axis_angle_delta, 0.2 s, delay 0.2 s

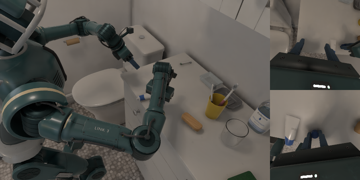R 498 -203 15, 1 -2 -100, 50 -87 2, 24. L 484 11 119, 54 -13 -83, -11 -99 8, 70. Camera 129 -656 708, 33 61 -72, 88 -47 1

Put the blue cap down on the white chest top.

right position: 0.0 0.0 -0.1; rotation: 0.15 0.99 0.00 0.5; gripper: 4.0
left position: 0.0 0.0 0.0
